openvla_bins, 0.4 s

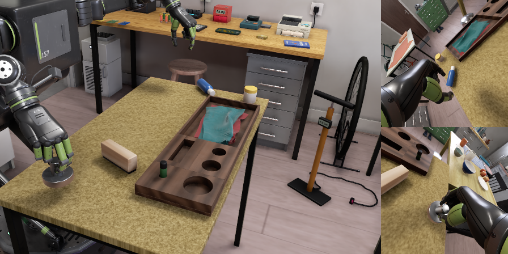R -306 82 824, -5 87 49, 81 32 -49, 20, tips 15 30 124, 24 65 125, 5 65 125, -10 41 57, -21 41 52. L -28 -311 1371, -5 87 49, -86 -29 42, 32, tips 15 -14 125, 15 -79 125, 6 -43 74, -10 -40 66, -21 -39 59. Base. Camera 574, 5 -87 -48

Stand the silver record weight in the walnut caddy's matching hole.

173 92 110 128 128 128 14 128 128 128 128 128 128 128 128 128 128 130 127 128 129 127 128 128 128 128 128 128 86 128 128 128 128 128 128 128 128 128 128 128 128 128 128 128 128 128 128
